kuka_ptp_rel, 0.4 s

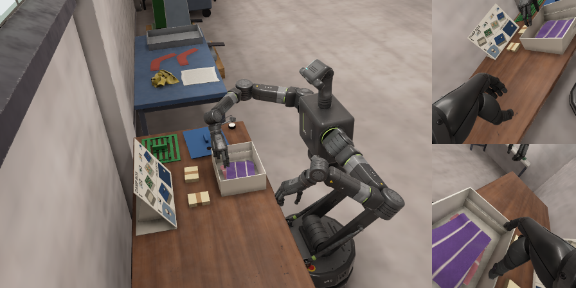R joints 99 31 -96 80 125 -63 -54, 508 -51 146, 0 0 -100, -9 100 0, 96, tips 15 -13 123, 24 106 124, 6 107 125, -10 40 67, -21 38 61. L joints 137 107 -105 129 98 -81 0, 308 390 214, 0 0 -100, -90 44 0, 40, tips 15 -19 125, 21 -74 125, 4 -75 125, -12 -75 121, -28 -76 109. Torso joints 265. Base. Camera 730 1502 1356, -10 -81 -58, -98 17 -7

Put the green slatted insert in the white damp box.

R: PTP_REL {A1 0.22, A2 -0.36, A3 -0.13, A4 0.17, A5 -0.20, A6 0.19, A7 0.55}
R: SET_little({little_x -0.2, little_y 1.0, little_z -0.6})
L: PTP_REL {A1 0.00, A2 0.60, A3 0.04, A4 -0.36, A5 0.16, A6 -0.13, A7 -0.85}
L: GRIP(40.5)
SET_base({forward 70.6, left -69.4, turn_left 12.03})
